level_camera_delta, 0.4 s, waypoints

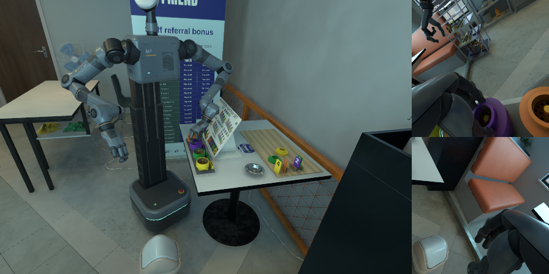R -375 570 819, -2 100 -1, 71 1 -71, 34, tips 17 22 123, 26 72 125, 6 72 124, -13 40 67. L -31 653 1161, -2 100 2, 78 1 62, 40, tips 17 -18 124, 26 -75 125, 6 -73 124, -13 -42 57. Base. Camera 1484, 2 48 88, 100 -5 0

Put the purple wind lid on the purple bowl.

R500500500500500500501t500500500i500500500r500500500 L499501499499585502484t502476495i499513497m500511497r500499500 B500500500
